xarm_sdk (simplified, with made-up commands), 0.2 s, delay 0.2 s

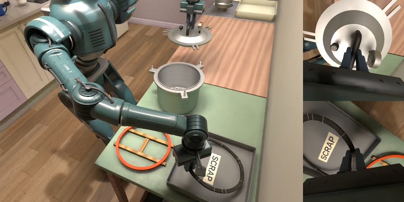R 614 -291 840, 0 -1 -100, -72 -70 0, 12. L 391 353 1029, -1 0 -100, 100 1 -1, 14. Base. Camera 671 -633 1486, -34 63 -70, 90 44 -5
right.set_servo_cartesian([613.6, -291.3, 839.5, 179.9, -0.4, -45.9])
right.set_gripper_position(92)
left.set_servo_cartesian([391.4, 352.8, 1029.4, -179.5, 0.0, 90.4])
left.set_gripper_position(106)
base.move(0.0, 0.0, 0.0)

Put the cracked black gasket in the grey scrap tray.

right.set_servo_cartesian([609.0, -296.6, 799.0, 179.9, -0.4, -46.4])
right.set_gripper_position(4)
left.set_servo_cartesian([391.1, 352.3, 1032.3, -179.6, 0.0, 90.5])
left.set_gripper_position(0)
base.move(0.1, -0.1, 0.0)
